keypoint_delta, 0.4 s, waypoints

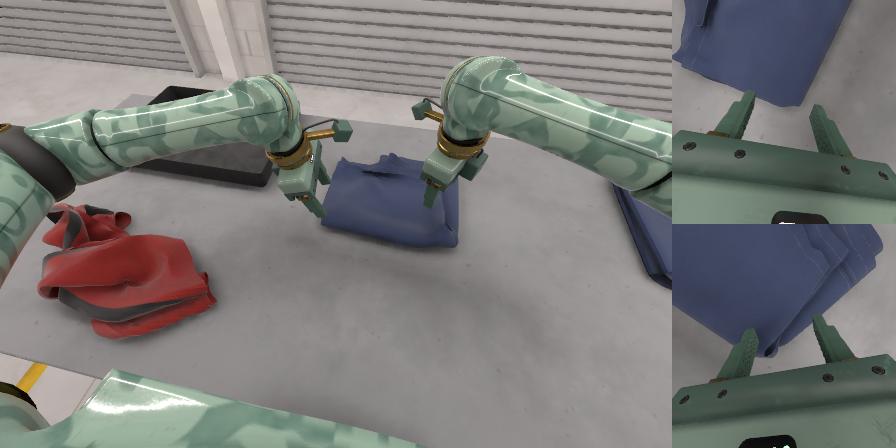R 203 375 352, 13 98 15, 68 -19 71, 66. L -27 387 346, 33 94 12, -9 16 -98, 66. Base. Head 12 54. Camera 1269, 0 81 58, 100 0 0

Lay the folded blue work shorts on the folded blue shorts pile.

R475527458577491470518488506 L512518492502498499516495496 B500500500
